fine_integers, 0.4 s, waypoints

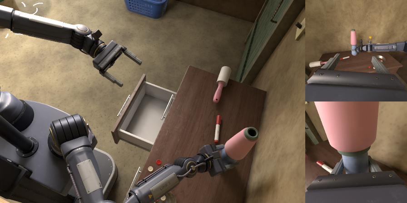R 258 -787 984, 63 -69 -35, -74 -67 0, 67. L 308 -330 1217, -18 -96 -22, -97 21 -12, 100. Camera -133 -592 1879, 47 18 -86, 39 -92 3
25769,-78689,98404,20676,-9154,14332,6667,30806,-33050,121704,11380,-15481,10547,10000

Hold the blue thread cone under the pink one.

25705,-78279,99180,20766,-9088,14353,5723,30706,-33794,121533,11457,-15493,10452,10000
